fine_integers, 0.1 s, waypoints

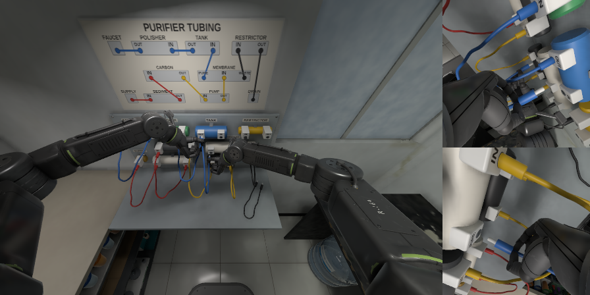R 586 64 213, 30 91 -28, -9 -27 -96, 0, tips 15 30 91, 16 44 92, 6 38 52, -9 37 47, -18 35 42. L 554 64 355, 27 -93 -26, 4 -26 96, 0, tips 14 -32 90, 16 -46 92, 6 -38 53, -8 -36 47, -18 -35 42. Base. Head 0 44. Camera 138 1 746, 72 0 -69, 0 -100 0
58563,6400,21332,-18373,2987,-2207,0,1475,3028,9066,1568,4445,9224,562,3793,5243,-879,3679,4663,-1842,3549,4227,55404,6437,35479,18304,2224,2223,0,1442,-3233,8973,1583,-4602,9155,561,-3780,5265,-816,-3579,4676,-1842,-3495,4233,0,0,0,-11,7594

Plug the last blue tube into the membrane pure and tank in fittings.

59433,5897,21667,-18254,2994,-2204,0,1672,4592,8107,1964,2771,8080,575,3787,5184,-890,3686,4656,-1881,3519,4262,55393,6440,35491,18304,2226,2222,0,1967,-5818,6729,2294,-1766,6295,562,-3782,5257,-822,-3593,4656,-1773,-3368,4342,18,-37,-3,-26,7598
